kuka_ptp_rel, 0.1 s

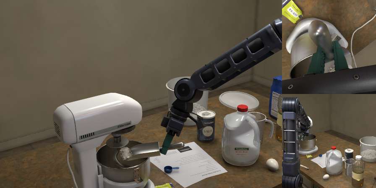R joints -33 8 12 118 28 37 -29, 540 404 214, 2 45 -89, -81 53 25, 17. Camera -424 1023 891, 81 -45 -38, -50 -86 -4

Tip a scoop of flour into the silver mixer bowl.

PTP_REL {A1 1.46, A2 0.70, A3 0.48, A4 -0.26, A5 4.18, A6 2.13, A7 -2.05}
GRIP(0.0)
